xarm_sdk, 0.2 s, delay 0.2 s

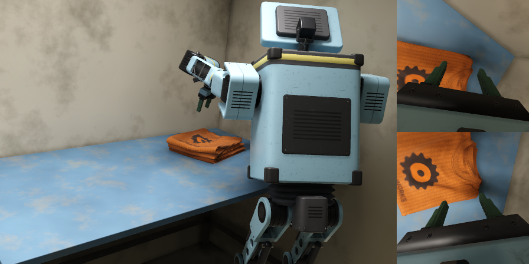R 531 110 995, 24 11 -96, 76 -64 12, 71. L 673 260 995, 30 15 -94, 75 -64 14, 71. Base. Camera -1379 599 1437, 95 -15 -27, -13 -99 8
right.set_servo_cartesian([531.3, 110.3, 994.7, 172.9, -13.6, 51.8])
right.set_gripper_position(547)
left.set_servo_cartesian([672.9, 259.6, 995.5, 171.7, -17.8, 52.0])
left.set_gripper_position(546)
base.move(0.0, 0.0, 0.0)

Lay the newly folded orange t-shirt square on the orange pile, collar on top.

right.set_servo_cartesian([526.8, 112.8, 999.8, 173.8, -13.5, 51.5])
right.set_gripper_position(586)
left.set_servo_cartesian([668.3, 263.8, 1000.7, 172.7, -17.8, 51.7])
left.set_gripper_position(585)
base.move(-0.1, 0.0, 0.0)
